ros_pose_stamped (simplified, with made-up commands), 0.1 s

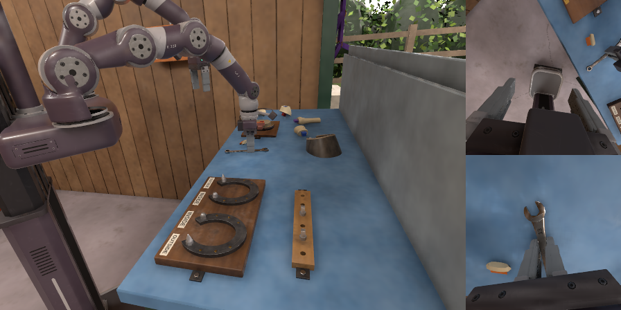R 580 -125 13, -1 0 -100, -56 -83 1, 13. L 508 114 238, 0 0 -100, 0 -100 0, 94. Base. Camera 73 -873 390, 45 80 -40, 85 -52 -8
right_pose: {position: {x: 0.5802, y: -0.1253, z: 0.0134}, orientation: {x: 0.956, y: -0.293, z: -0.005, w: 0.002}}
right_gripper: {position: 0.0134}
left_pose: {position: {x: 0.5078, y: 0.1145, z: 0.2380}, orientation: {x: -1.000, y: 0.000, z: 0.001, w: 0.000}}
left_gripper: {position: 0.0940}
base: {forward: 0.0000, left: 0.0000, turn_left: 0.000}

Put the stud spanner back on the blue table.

right_pose: {position: {x: 0.5801, y: -0.1259, z: 0.0133}, orientation: {x: 0.956, y: -0.293, z: -0.005, w: 0.002}}
right_gripper: {position: 0.0324}
left_pose: {position: {x: 0.5078, y: 0.1145, z: 0.2379}, orientation: {x: -1.000, y: 0.000, z: 0.000, w: 0.000}}
base: {forward: -0.0001, left: 0.0000, turn_left: 0.000}
